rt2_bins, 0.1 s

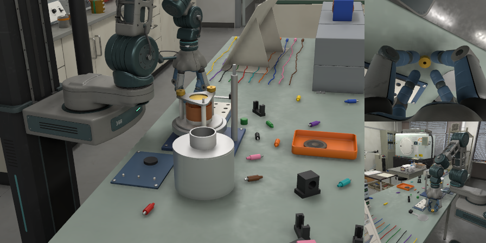R 282 260 33, 0 0 -100, 21 98 0, 35, tips 0 -27 157, 27 0 157, 0 27 158, -27 0 157. Base. Camera 904 -1099 567, -40 83 -39, 91 42 -4

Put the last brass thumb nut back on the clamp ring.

0 128 128 125 128 128 128 199 128 128 128 128 128 128 128 128 128 128 128 128 128 128 128
